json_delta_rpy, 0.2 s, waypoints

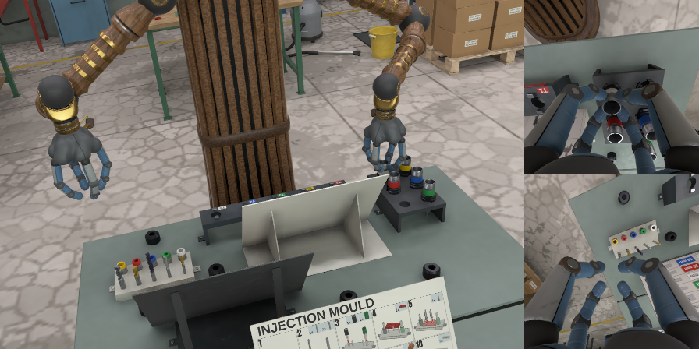R 526 -531 1156, 0 1 -100, 90 43 1, 40, tips 0 -30 179, 30 0 179, 0 30 179, -30 0 179. L 406 378 951, -1 0 -100, -64 77 0, 29, tips 0 26 177, 25 0 177, 0 -24 176, -24 0 176. Base. Camera 1788 -273 1884, -84 14 -53, 23 97 -10

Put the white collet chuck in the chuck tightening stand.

{"right": {"position": {"x": 0.1, "y": 0.1, "z": 0.0}, "grip": 0.21, "thumb": {"thumb_x": 0.0, "thumb_y": 0.2, "thumb_z": -0.7}, "index": {"index_x": 0.5, "index_y": 0.0, "index_z": 0.2}, "middle": {"middle_x": 0.0, "middle_y": 0.5, "middle_z": 0.2}, "ring": {"ring_x": -0.5, "ring_y": 0.0, "ring_z": 0.2}}, "left": {"position": {"x": 0.5, "y": 0.7, "z": 22.6}, "rotation": {"roll": 0.0, "pitch": -0.1, "yaw": 0.1}, "grip": 0.07, "thumb": {"thumb_x": 0.0, "thumb_y": -14.2, "thumb_z": -7.6}, "index": {"index_x": -22.2, "index_y": 0.1, "index_z": -12.5}, "middle": {"middle_x": 0.3, "middle_y": 19.3, "middle_z": -11.4}, "ring": {"ring_x": 20.4, "ring_y": -0.1, "ring_z": -11.6}}, "base": {"forward": 0.1, "left": 0.1, "turn_left": -0.1}}
